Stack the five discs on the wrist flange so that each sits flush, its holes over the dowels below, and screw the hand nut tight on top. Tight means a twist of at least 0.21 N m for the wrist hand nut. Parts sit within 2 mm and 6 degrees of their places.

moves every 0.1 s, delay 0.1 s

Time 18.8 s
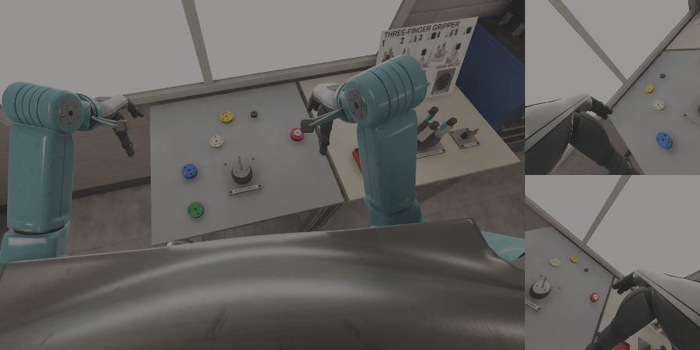C563 R531604327500600500491500600096t515488623i521606624m504606625e564610267 L421619336500600500509500400096t515512623i521394624m504394625e408604249

hold
L500493500
L500483500
L500472500
L500464500
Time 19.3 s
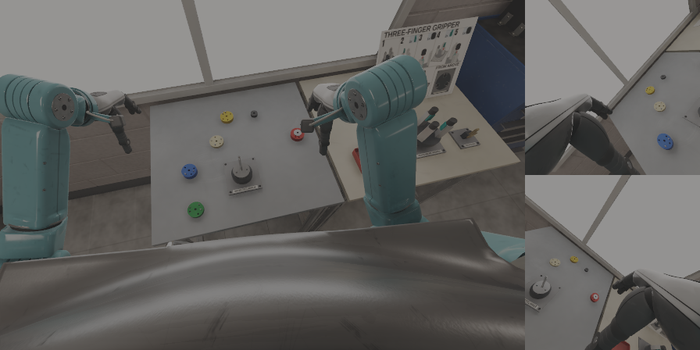C563 R531604327500600500491500600096t515488623i521606624m504606625e564610267 L421612335500600500509500400096t515512623i521394624m504394625e407603253

L500460500
L500460500
L500464500
L500471500
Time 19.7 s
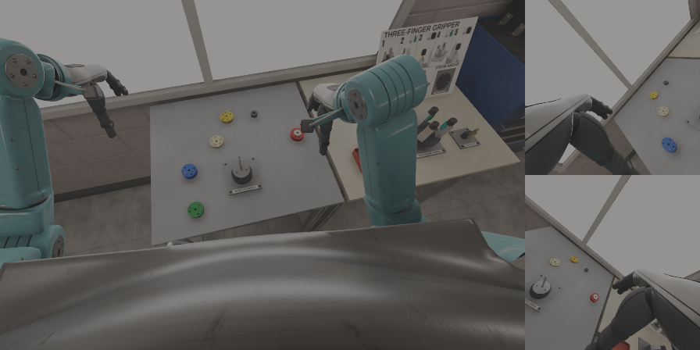C563 R531604327500600500491500600096t515488623i521606624m504606625e564610267 L421596335500600500509500400096t515512623i521394624m504394625e405598262

L500482500e493489511
hold
hold
hold
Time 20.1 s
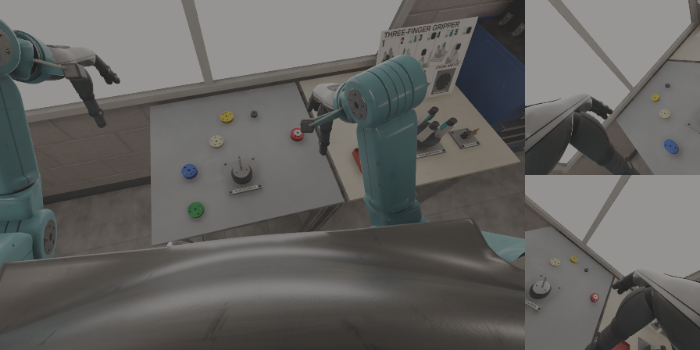C563 R531604327500600500491500600096t515488623i521606624m504606625e564610267 L421591335500600500509500400096t515512623i521394624m504394625e404595265

hold
B501501499
L500500500 B504505490
B509513474
B515521458
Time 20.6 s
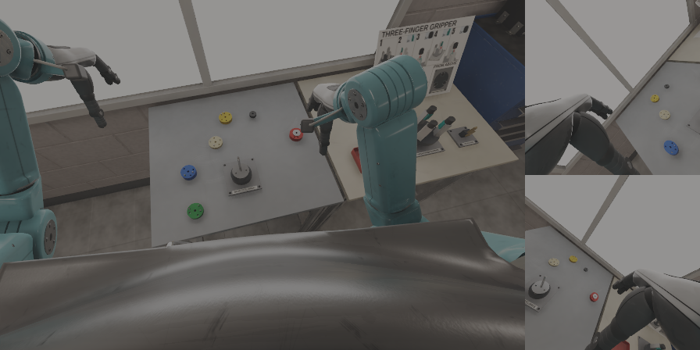C563 R531604328500600500491500600096t515488623i521606624m504606625e564610268 L421591336500600500509500400096t515512623i521394624m504394625e403595264

B520527445
B524531437
B525533433
B524531435
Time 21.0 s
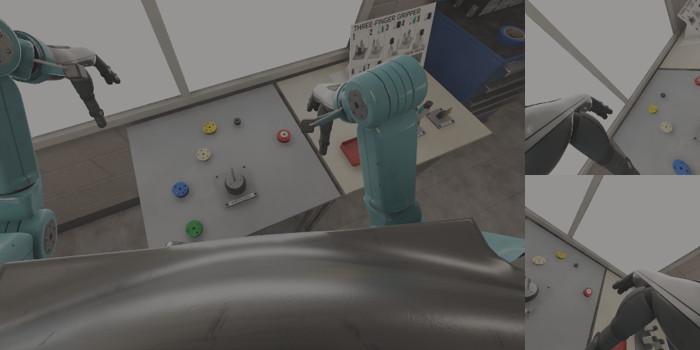C563 R531604327500600500491500600096t515488623i521606624m504606625e564610267 L421591335500600500509500400096t515512623i521394624m504394625e404595265

B522528441
B518523452
B512516467
B505508484
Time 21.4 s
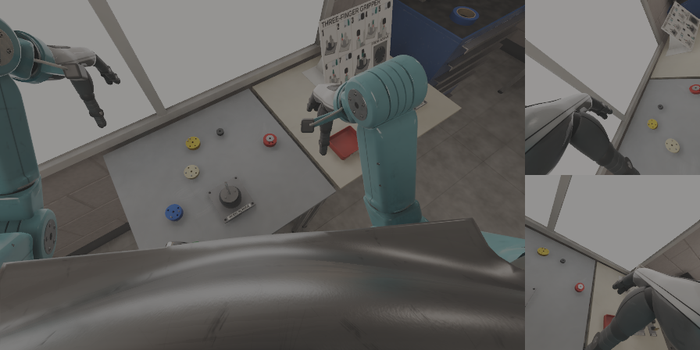C563 R531604327500600500491500600096t515488623i521606624m504606625e565610267 L421592335500600500509500400096t515512623i521394624m504394625e404595265

hold
hold
hold
hold
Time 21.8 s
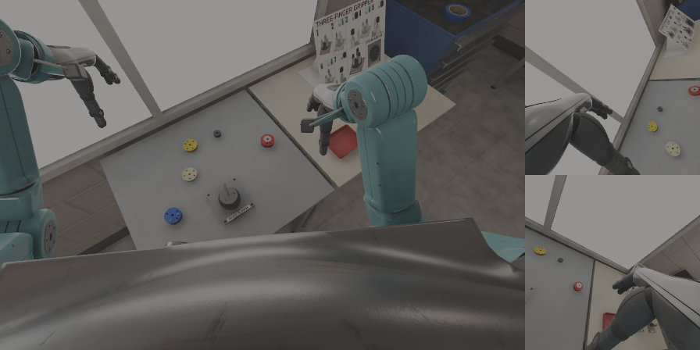C563 R531604328500600500491500600096t515488623i521606624m504606625e564610268 L421591336500600500509500400096t515512623i521394624m504394625e403595266

hold
hold
hold
hold
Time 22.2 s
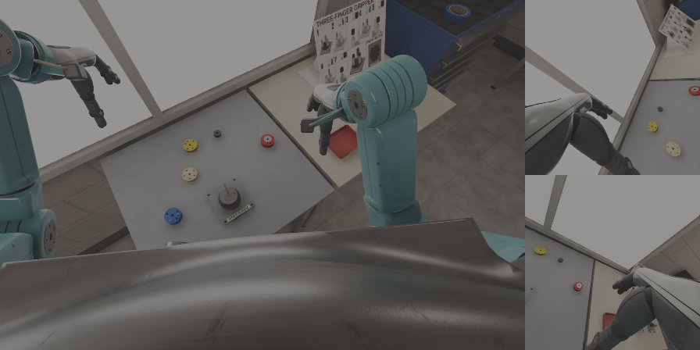C563 R531604327500600500491500600096t515488623i521606624m504606625e564610267 L421591335500600500509500400096t515512623i521394624m504394625e404595265

R500504500e499504500 L500504500e499503500
R500509500e498509499 L500509500e498508500
R500514500e498514500 L500514500e498513500
R500517500e498518500 L500517500e498517501
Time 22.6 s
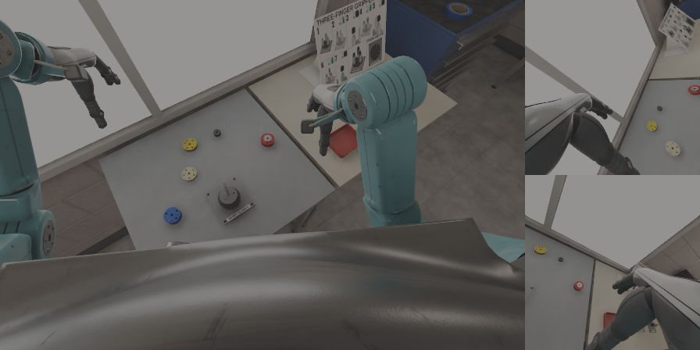C563 R531604327500600500491500600096t515488623i521606624m504606625e564610267 L421592335500600500509500400096t515512623i521394624m504394625e403595265

R500522500e498522499 L500522501e498521499
R500527500e499524496 L500527501e498523497
R500526500e499524496 L500526500e498523498
R500524500e499523498 L499524500e498522499
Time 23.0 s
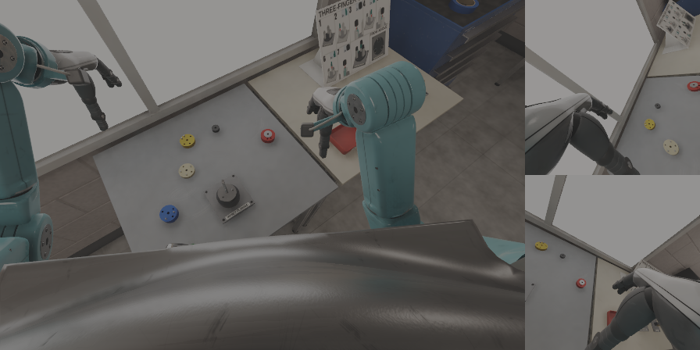C563 R531606326500600500491500600096t515488623i521606624m504606625e563611264 L421593334500600500509500400096t515512623i521394624m504394625e402595263

R500522500e499522500 L499522500e498522500
R500522500e499522500 L500522500e498522501
R500521500e498522502 L500521500e499521502
R500521500e498522502 L500521500e499521502
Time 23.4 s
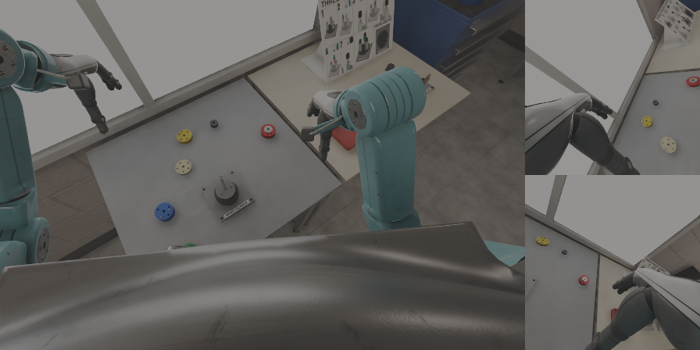C563 R531606325500600500491500600096t515488623i521606624m504606625e563611263 L421593333500600500509500400096t515512623i521394624m504394625e402595262

R500522501e498522501 L500522500e498522501
R500522500e498522502 L500521500e498521502
R500522500e499523502 L500522500e498522502
R500522500e498523502 L500522500e499522502
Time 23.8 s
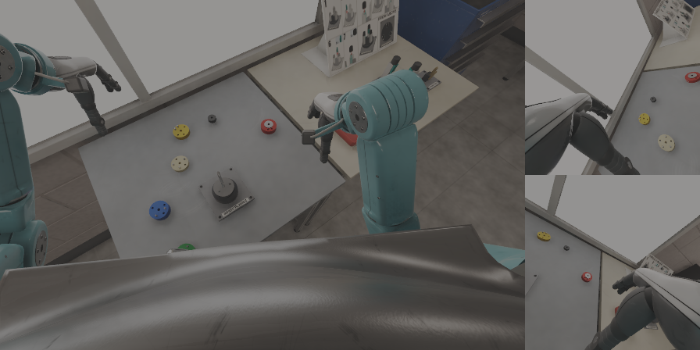C563 R531606323500600500491500600096t515488623i521606624m504606625e563612262 L421593331500600500509500400096t515512623i521394624m504394625e401595261

R500522500e498523501 L500523500e499522502
R500522500e497523501 L500522500e498522502
R500523500e492524498 L500523500e498522502
R500522500e487524497 L500522500e498522502
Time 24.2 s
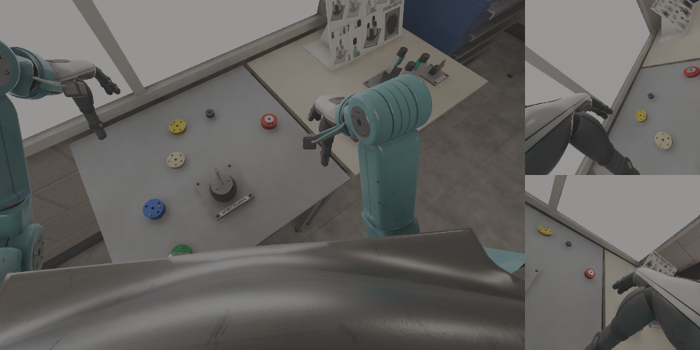C563 R532606321500600500491500600096t515488623i521606624m504606625e561612259 L421593329500600500509500400096t515512623i521394624m504394625e400595259

R500522500e486524496 L500522500e498522503
R500522500e487524497 L500522500e498522503
R500523500e488524497 L500523500e498523502
R500522500e489523498 L500522500e497522503
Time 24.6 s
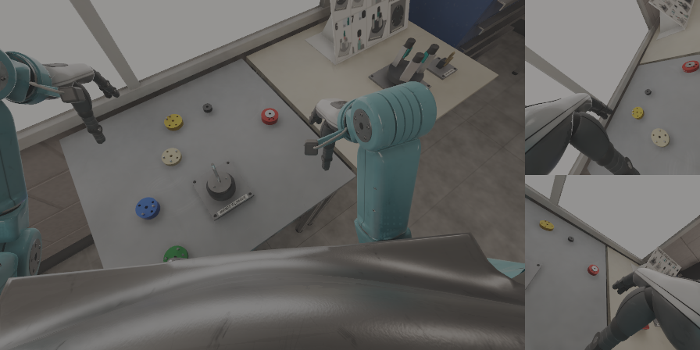C563 R532606319500600500491500600096t515488623i521606624m504606625e556613255 L422593327500600500509500400096t515512623i521394624m504394625e400596257

R500520500e488522500 L500519500e497521504
R500515500e487521505 L500515500e496519507
R500510501e491514505 L500509500e496512505
R499505501e497506502 L500504500
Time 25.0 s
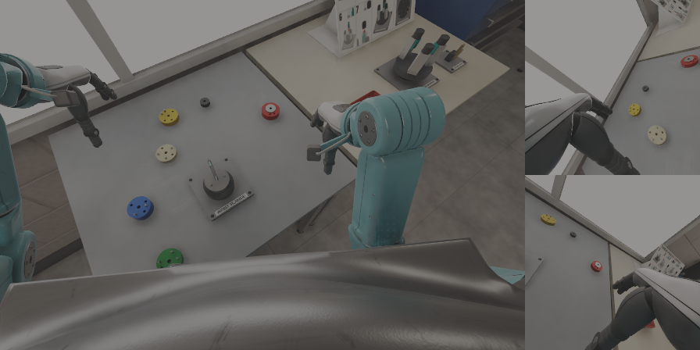C563 R532604316500600500491500600096t515488623i521606624m504606625e552613253 L422591324500600500509500400096t515512623i521394624m504394625e399594256

R500502500
L500501499
R500502500499500500500
hold
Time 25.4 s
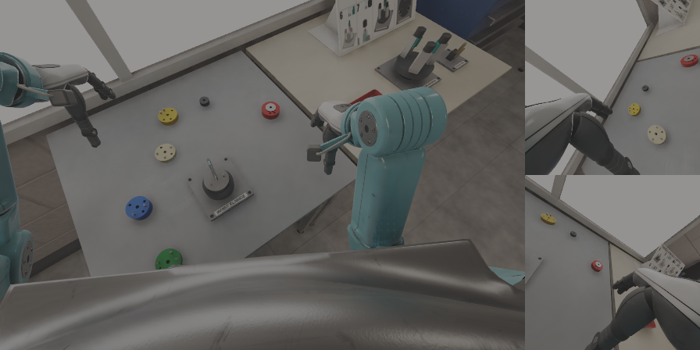C563 R532604316500600500491500600096t515488623i521606624m504606625e552613253 L422591324500600500509500400096t515512623i521394624m504394625e398594256

hold
L503514503t500496501i500504501m500504500e493499492
R500500500 L507529508t500490501i500510501m500510500e493502485
L509541511t500489501i500512501m500512500
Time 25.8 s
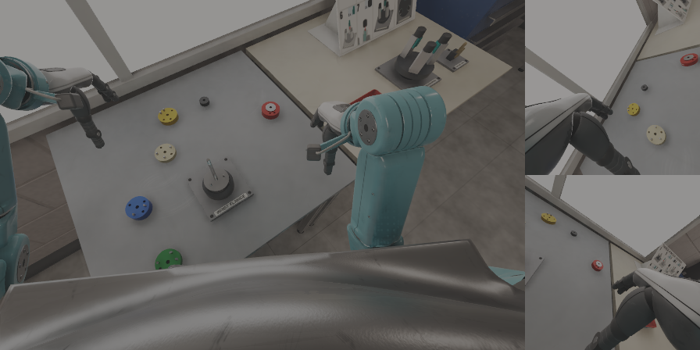C563 R532604316500600499491501600096t515488623i521606624m504606625e552613253 L423596325500600500509500400093t515507624i521400626m504399625e397594254

L510545513t500491500m500506500
L511548513t500492501i500504501m500502500
L511548513t500499500i500501500m500502500
L511547513t500496500i500501500
